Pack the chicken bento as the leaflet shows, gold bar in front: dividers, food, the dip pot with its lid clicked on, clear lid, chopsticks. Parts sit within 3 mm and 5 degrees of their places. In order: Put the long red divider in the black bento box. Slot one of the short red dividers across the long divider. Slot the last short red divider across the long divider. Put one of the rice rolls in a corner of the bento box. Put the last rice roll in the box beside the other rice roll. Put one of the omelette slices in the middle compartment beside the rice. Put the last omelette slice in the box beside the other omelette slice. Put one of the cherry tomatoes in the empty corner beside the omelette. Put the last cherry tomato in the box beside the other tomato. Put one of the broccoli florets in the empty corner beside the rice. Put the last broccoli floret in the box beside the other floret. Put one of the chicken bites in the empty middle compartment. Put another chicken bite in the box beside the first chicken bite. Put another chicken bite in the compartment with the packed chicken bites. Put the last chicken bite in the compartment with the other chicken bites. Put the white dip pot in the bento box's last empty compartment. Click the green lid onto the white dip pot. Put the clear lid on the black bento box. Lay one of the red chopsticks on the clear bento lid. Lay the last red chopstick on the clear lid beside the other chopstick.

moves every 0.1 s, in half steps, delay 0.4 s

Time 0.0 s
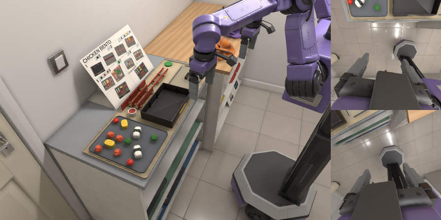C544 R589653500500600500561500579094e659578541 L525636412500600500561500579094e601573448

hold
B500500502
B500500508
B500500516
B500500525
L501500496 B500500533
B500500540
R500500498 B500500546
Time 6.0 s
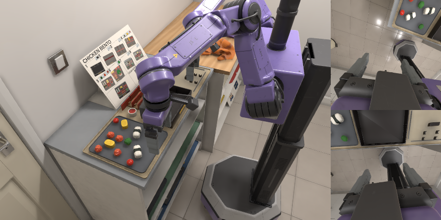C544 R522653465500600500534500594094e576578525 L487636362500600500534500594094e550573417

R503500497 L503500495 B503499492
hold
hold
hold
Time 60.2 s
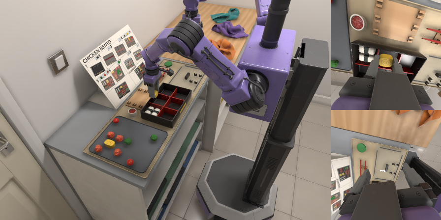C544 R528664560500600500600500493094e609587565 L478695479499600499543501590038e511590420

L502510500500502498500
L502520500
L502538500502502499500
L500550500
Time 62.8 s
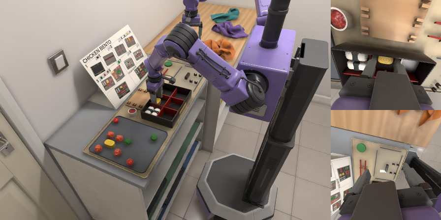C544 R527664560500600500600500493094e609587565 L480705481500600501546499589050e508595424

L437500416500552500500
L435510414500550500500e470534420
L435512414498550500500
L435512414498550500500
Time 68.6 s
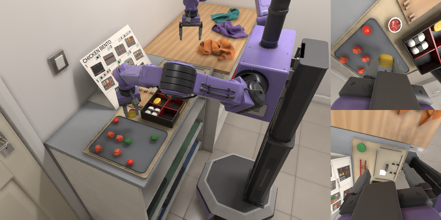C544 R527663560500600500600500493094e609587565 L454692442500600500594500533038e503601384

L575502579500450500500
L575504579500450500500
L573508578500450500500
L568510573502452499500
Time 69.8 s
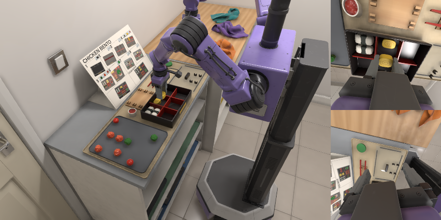C544 R528664560500600500600500493094e609587565 L487695476500600500545500589038e513586417

L502520500
L502538500
L500552500
L500560500
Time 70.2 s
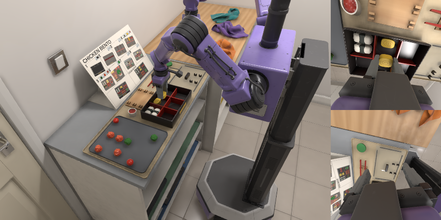C544 R528663560500600500600500493094e609587565 L487695477500600500544500590038e514586418

L500562500
L500550500
L500536500
hold
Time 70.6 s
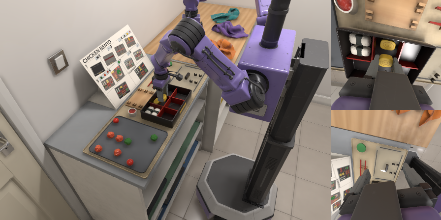C544 R528663560500600500600500493094e609587565 L488701477500600500544500590038e512589419

L500508498
hold
hold
hold
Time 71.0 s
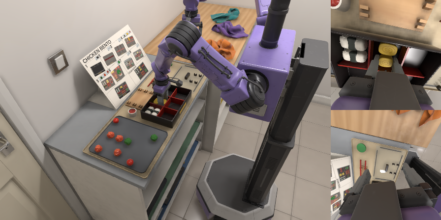C544 R527664560500600500600500493094e609587565 L488709477500600500544500590038e509593424

L500500500500500500512
hold
hold
hold
L500494500
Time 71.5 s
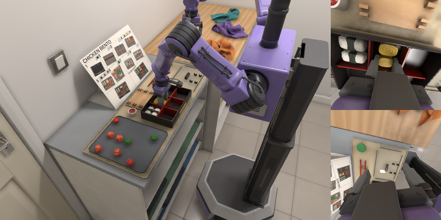C544 R528664560500600500600500493094e609587565 L488710477500600500544500590038e509593424

L500474500
L498446500500502500500e510478469
L493412496500508500500
L480394489500516500500
L447412474500526500500
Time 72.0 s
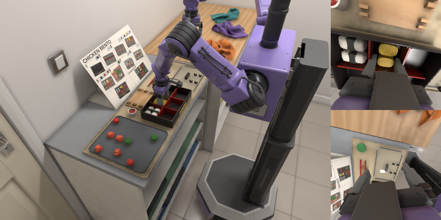C544 R528664560500600500600500493094e609587565 L488710477500600500544500590050e509593424

L412444457500536500500
L386480445500544500500
L373504439500546500500e447556441
L370516436500548500500e445566449
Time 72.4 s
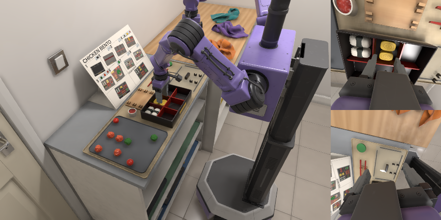C544 R528664560500600500600500493094e609587565 L486698476500600500547500588050e511588418

L370520436500546500500e449570458
L370522434500548502500e454572468
L370524436500546502500e458574479
L373532437500546502500e462576488
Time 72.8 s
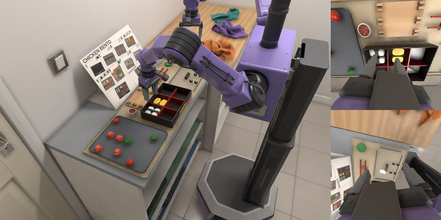C544 R528663560499600500600500493094e609587565 L471692469500600501565499576050e506592407

L382538444500544502500e463578499
L403542453500538502500e469572507
L426538465500530502500e477562509
L456528479e487538509
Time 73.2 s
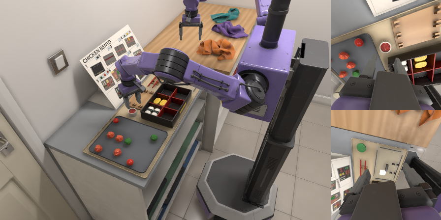C544 R528664560499600500600501493094e609587565 L450695459501600501583499556050e498604401

Le494518507
hold
hold
hold
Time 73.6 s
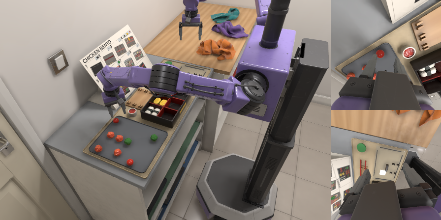C544 R527664560500600500600500493094e609587565 L433701451501600501593499536050e493616401

hold
L498508500500502502494
L498516500
L499528498
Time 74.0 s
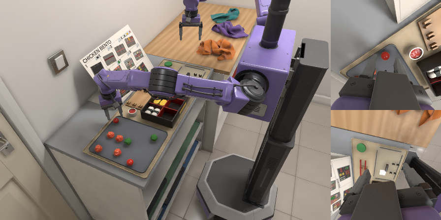C544 R528663560500600500600500493094e609587565 L430703450500600500594499533050e492618402

L498536500
L500536500
L500530500
hold
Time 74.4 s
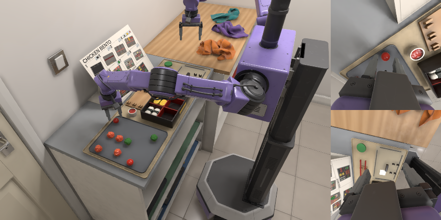C544 R528663560500600500600500493094e609587565 L430705450500600500595500532044e492618402

hold
L500502500
hold
hold
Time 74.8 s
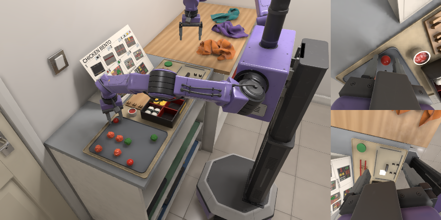C544 R527664560500600500600500493094e609587565 L430710449500600500595500532044e492621403

L500500500498500500479
hold
hold
hold
hold
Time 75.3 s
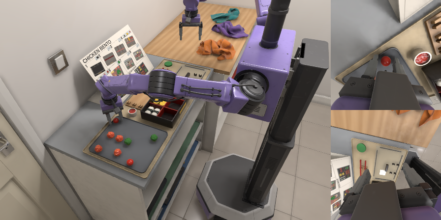C544 R528664560500600500600500493094e609587565 L430711449500600500595500532044e492621403

hold
L500486500
L500460500
L511428507502506500500
L526402519500516500500e516448479
L552402540500526500500
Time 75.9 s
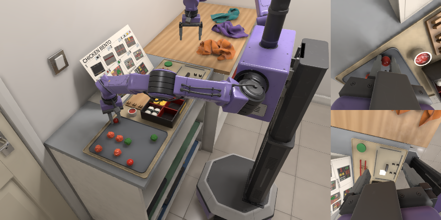C544 R528663560500600500600500493094e609587565 L430711449500600499595500532026e491622404

L579422563498534500500
L599452581499538498500
L612476590500538498500
L617492593500538498500e515470524
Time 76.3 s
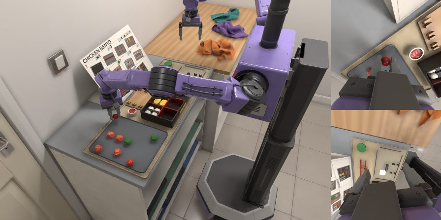C544 R527664560500600500600500493094e609587565 L431702450499600500596501529026e493616402

L619500594500538498500e513478530
L621502594500538498500e511482540
L619502594500538500500e511484546
L619502594500538500500
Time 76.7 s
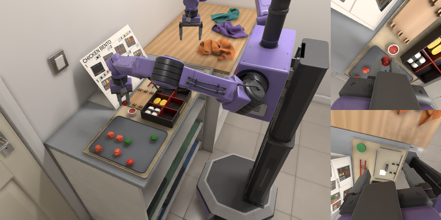C544 R528664560500600500600500493094e609587565 L445691462499600500599501510026e496608402

L618504596500538498500
L617506593500536498500
L613512590500536498500
L604516580500532500500e513506565
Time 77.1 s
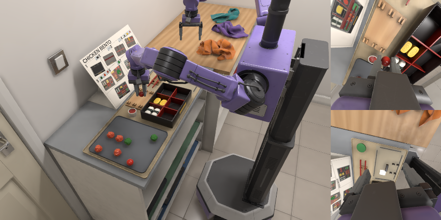C544 R528663560500600500600500493094e609587565 L464691477500600500599500489026e498604408

L585518565500528500500e511510556
L559516546500520500500
L533510525
hold
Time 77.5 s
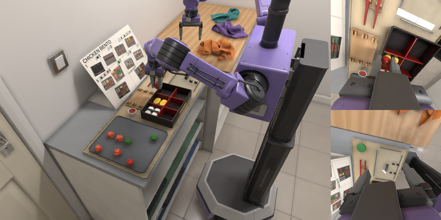C544 R528664560500600500600500493094e609587565 L483692492500600499595500469026e501602418

hold
hold
L500500500
L500502500
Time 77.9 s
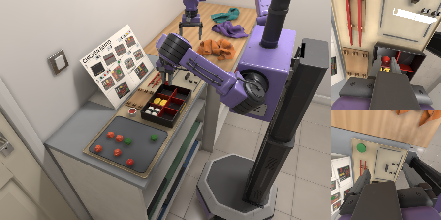C544 R528664560500600500600500493094e609587565 L494695501500600499590500457026e503603426

L498510500
L498520500502500499500
L498536500
L498550500
L500560500
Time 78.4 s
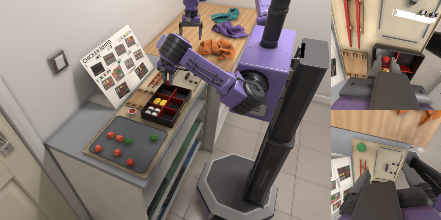C544 R528664560500600500600500493094e609587565 L495695501500600499590500456026e503603427

L500562500
L500550500
L500536500
Le495514503
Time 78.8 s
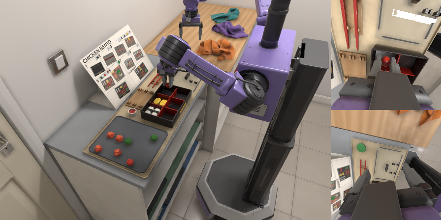C544 R528663560500600500600500493094e609587565 L494700501500600500590500456026e502606427

hold
L500502500
hold
hold
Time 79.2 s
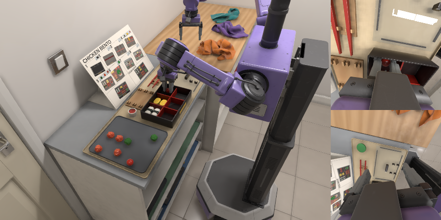C544 R528664560500600500600500493094e609587565 L494709501500600500590500456026e501610430

L500500500500500500518
hold
hold
hold
